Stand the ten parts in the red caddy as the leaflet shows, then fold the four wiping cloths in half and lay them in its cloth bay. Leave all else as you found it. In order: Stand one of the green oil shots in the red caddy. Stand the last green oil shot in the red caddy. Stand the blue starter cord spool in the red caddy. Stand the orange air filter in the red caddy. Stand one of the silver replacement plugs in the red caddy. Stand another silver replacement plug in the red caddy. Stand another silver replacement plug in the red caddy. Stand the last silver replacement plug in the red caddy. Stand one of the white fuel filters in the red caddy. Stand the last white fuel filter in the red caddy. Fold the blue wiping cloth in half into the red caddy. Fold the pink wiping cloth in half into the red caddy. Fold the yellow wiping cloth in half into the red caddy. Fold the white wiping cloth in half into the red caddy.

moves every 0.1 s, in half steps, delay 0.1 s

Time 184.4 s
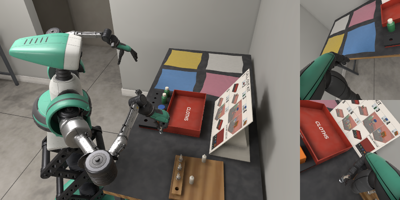C539 R504710464501600500598500520000t516537624i516556626m507545563r490542556l478541551e456669377 L455696600500600500405500470096t515512623i521394624m504394625r487393622l472396602e347651604

R493498600
R495500601500502500500
R495500601500502500500
R495500601501502498500e557494601
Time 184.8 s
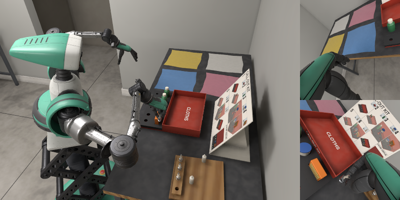C539 R503710485500600500598500518000t516537624i516556626m507545563r490542556l478541551e473671396 L455696600500600500405500470096t515512623i521394624m504394625r487393622l472396602e347651604

R496500600501502498500e547484601
R496498600501502498500e538486602
R496498600500502500500e531496602
R496498600500502500500e523498604
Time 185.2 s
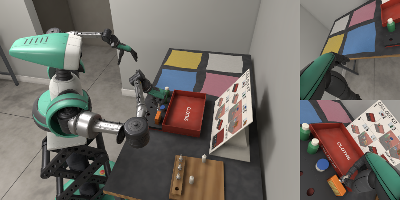C539 R502710510500600499599500517000t516537624i516556626m507545563r490542556l478541551e481669417 L455696600500600500405500470096t515512623i521394624m504394625r487393622l472396602e347651604

R496500600501502498500e514498602
R496500600501502498500e505496601
R496498600501502498500e498496601
R496498600e491496601
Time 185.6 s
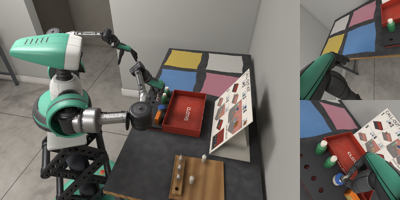C539 R502710528500600499599500515000t516537624i516556626m507545563r490542556l478541551e483668439 L455696600500600500405500470096t515512623i521394624m504394625r487393622l472396602e347651604

R496500600503502500500e483498601
R496500600503504500500e474496599
R496500600
R497510591
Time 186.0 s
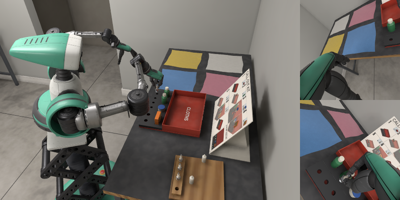C539 R501710550500600500599500513000t516537624i516556626m507545563r490542556l478541551e478667461 L455696600500600500405500470096t515512623i521394624m504394625r487393622l472396602e347651604

R498532577501502498500
R499548550
R501556523
R503550502
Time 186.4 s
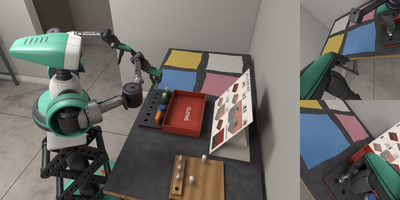C539 R500719562500600499599500512000t516537624i516556626m507545563r490542556l478541551e472671473 L455696600500600500405500470096t515512623i521394624m504394625r487393622l472396602e347651604

R502534497
R501518498
hold
hold
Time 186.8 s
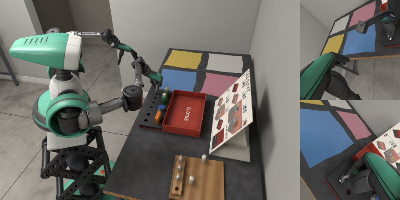C539 R501724561501600500599500512000t516537624i516556626m507545563r490542556l478541551e472674472 L455696600500600500405500470096t515512623i521394624m504394625r487393622l472396602e347651604

hold
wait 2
R501508496500500497500
R501516496501500496500e505500493
R501514496501500496500
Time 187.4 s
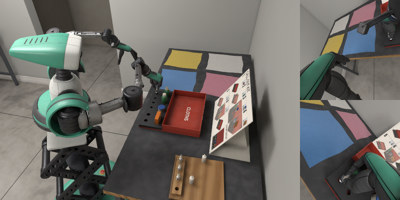C539 R501726561502600500599498512000t516537624i516556626m507545563r490542556l478541551e472674472 L455696600500600500405500470096t515512623i521394624m504394625r487393622l472396602e347651604

hold
hold
hold
hold
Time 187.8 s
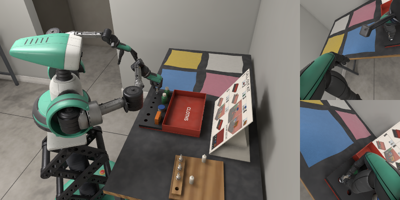C539 R501726561503600500599497512000t516537624i516556626m507545563r490542556l478541551e473674472 L455696600500600500405500470096t515512623i521394624m504394625r487393622l472396602e347651604

R499500502
R499502502
R499502502
hold
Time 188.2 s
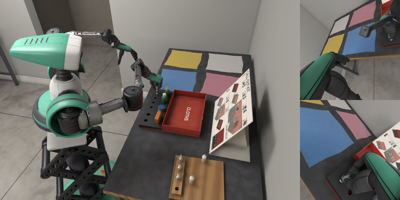C539 R501727561503600500599497512000t516537624i516556626m507545563r490542556l478541551e472674472 L455696600500600500405500470096t515512623i521394624m504394625r487393622l472396602e347651604

hold
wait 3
R501502498
hold
hold
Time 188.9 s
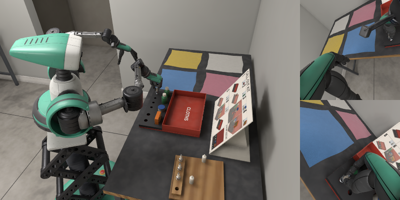C539 R501727561503600500599497512000t516537624i516556626m507545563r490542556l478541551e472674472 L455696600500600500405500470096t515512623i521394624m504394625r487393622l472396602e347651604

hold
R502502501
R502504501
R500508500t501515495r500501500l500501500
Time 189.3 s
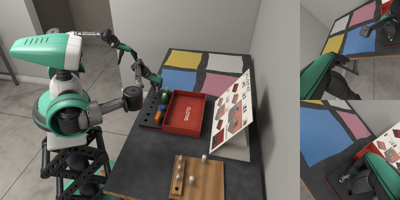C539 R501727561503600500599497512000t516537624i516556626m507545563r490542556l478541551e472675472 L455696600500600500405500470096t515512623i521394624m504394625r487393622l472396602e347651604

R500508500
R500500500
hold
R500498500
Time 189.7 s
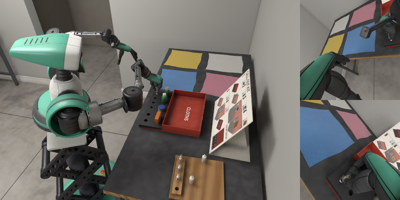C539 R501727561503600500599497512000t515537624i516556626m507545563r490543556l478542551e472675472 L455696600500600500405500470096t515512623i521394624m504394625r487393622l472396602e347651604

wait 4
R500500500
R500504500
R500506500
R500500500
hold
R500500500
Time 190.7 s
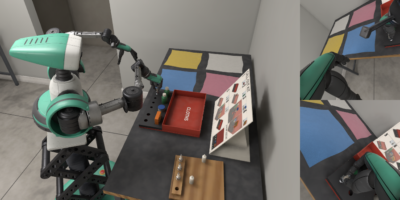C539 R501727561503600500599497512000t515537624i516556626m507545563r490543556l478542551e472675472 L455696600500600500405500470096t515512623i521394624m504394625r487393622l472396602e347651604

hold
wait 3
R498500499
hold
R498498499
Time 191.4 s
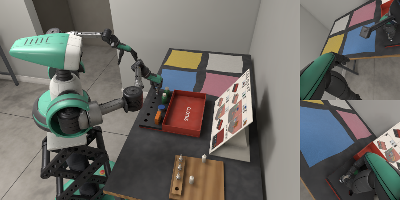C539 R501727561503600500599497512000t515537624i516556626m507545563r490543556l478542551e472675472 L455696600500600500405500470096t515512623i521394624m504394625r487393622l472396602e347651604

R498500499
hold
R498504499
R500506500
R500498500
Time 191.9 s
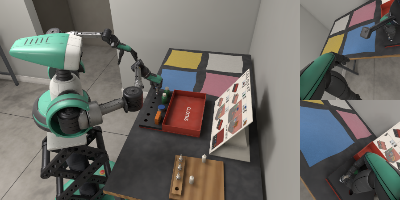C539 R501728561503600500599497512000t515537624i516556626m507545563r490543556l478542551e472675472 L455696600500600500405500470096t515512623i521394624m504394625r487393622l472396602e347651604

hold
R500500500
hold
hold
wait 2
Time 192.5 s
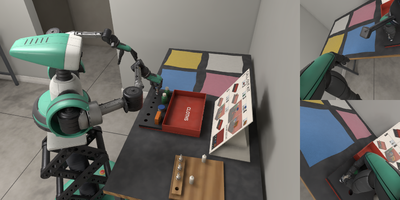C539 R501727561503600500599497512000t515537624i516556626m507545563r490543556l478542551e472675472 L455696600500600500405500470096t515512623i521394624m504394625r487393622l472396602e347651604

hold
R500498500
R500496500
R501496498
R501498498
hold
R500500500
R500504500
R500506500
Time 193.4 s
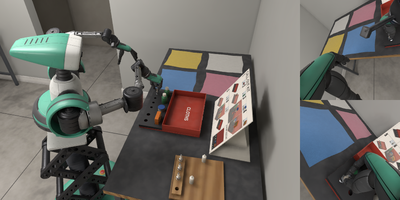C539 R501728561503600500599497512000t515537624i516556626m507545563r490543556l478542551e472675472 L455696600500600500405500470096t515512623i521394624m504394625r487393622l472396602e347651604

R500508500
R500500500
hold
Rt503515494
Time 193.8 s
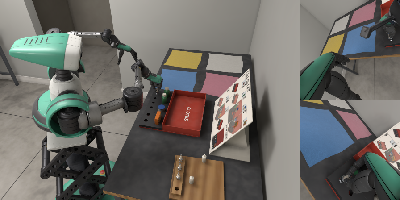C539 R501728561503600500599497512000t515537624i516556626m507545563r490543556l478542551e472675472 L455696600500600500405500470096t515512623i521394624m504394625r487393622l472396602e347651604

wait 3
Rt503522491i504479491m500500501
R498502499t505530486i506471485
R501506498t505531486
R501508498m500500499
R500508500i506470484
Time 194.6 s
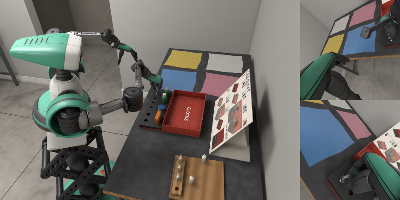C539 R501728561503600500599497512000t516538624i516556626m507545564r490543556l478542551e472676472 L455696600500600500405500470096t515512623i521394624m504394625r487393622l472396602e347651604

hold
R500508500
hold
hold
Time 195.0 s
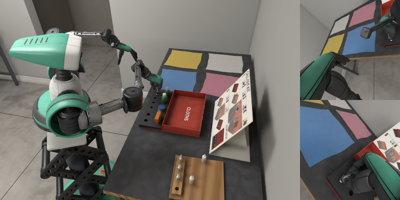C539 R501728561503600500599497512000t516538624i516556626m507545563r490543556l478542551e472676472 L455696600500600500405500470096t515512623i521394624m504394625r487393622l472396602e347651604

hold
hold
hold
R500508500
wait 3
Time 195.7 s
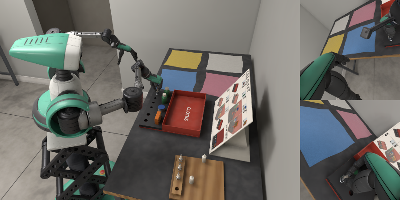C539 R501728561503600500599497512000t516538624i516556626m507545563r490543556l478542551e472676472 L455696600500600500405500470096t515512623i521394624m504394625r487393622l472396602e347651604

R500508497t505533483i507467481
R500510497t505534482i507466480
R500512500
R500512500
hold
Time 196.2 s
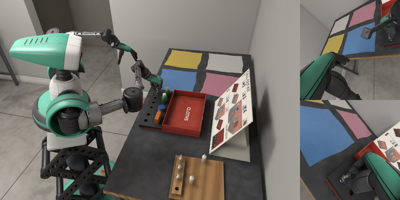C539 R501729561503600500599497512000t516539624i516556626m507545563r490543556l478542551e472676472 L455696600500600500405500470096t515512623i521394624m504394625r487393622l472396602e347651604

R501510498
R500512500
hold
R501512498
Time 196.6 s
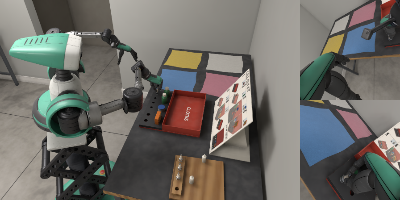C539 R501729561503600501599496512000t515539624i516556626m507545563r490543556l478542551e472676472 L455696600500600500405500470096t515512623i521394624m504394625r487393622l472396602e347651604

hold
R501514498
hold
hold
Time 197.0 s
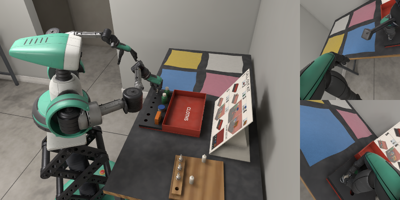C539 R501729561504600501599496512000t515539624i516556626m507545563r490543556l478542551e472677472 L454696600500600500405500470096t515512623i521394624m504394625r487393622l472396602e347651604

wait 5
R502506501
R503508500
hold
R501506498
hold
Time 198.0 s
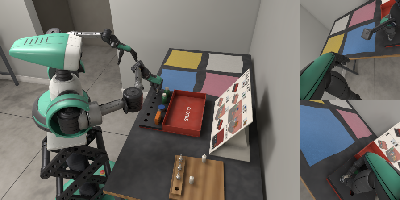C539 R501729561503600500599497512000t515538624i516555626m507545563r490543556l478542551e472676472 L455696600500600500405500470096t515512623i521394624m504394625r487393622l472396602e347651604

hold
R501504498
R501502498
R500500500
hold
R501498498
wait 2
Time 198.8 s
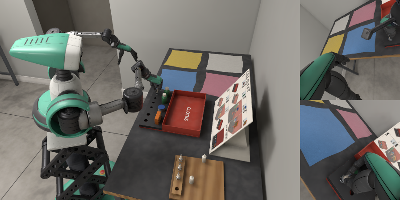C539 R501729561503600500599497512000t516538624i516555626m507545563r490543556l478542551e472676472 L455696600500600500405500470096t515512623i521394624m504394625r487393622l472396602e347651604

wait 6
Rt504527488i505473487
Rt501509497i501490497
Rt500499500i500501500
Rt500499500i500501500
Rt500499500i500501500
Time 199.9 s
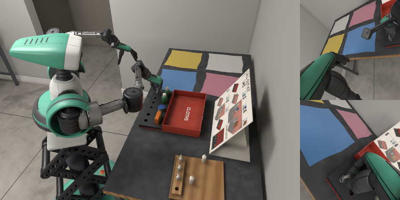C539 R501729561503600500599497512000t515536624i516557626m507545563r490543556l478542551e472676472 L455696600500600500405500470096t515512623i521394624m504394625r487393622l472396602e347651604

Rt500499499i500502499
Rt500495499i499505499m500500502r500499501l500499501
Rt500489500i499511499r500500503l500500503
Rt500491500i499509500m500499507r500499504l500499504
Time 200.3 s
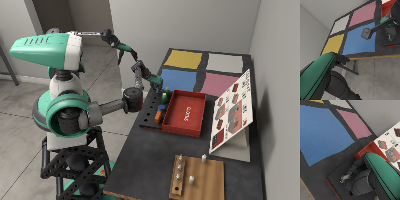C539 R501729561503600500599497512007t515531624i515562625m507545564r490542557l478541552e472676472 L455696600500600500405500470096t515512623i521394624m504394625r487393622l472396602e347651604

Rm500497506r500497505l501498506
Rt500499500m499499507r500498506
Rm499500505l501499502
Rr500501503l500500502
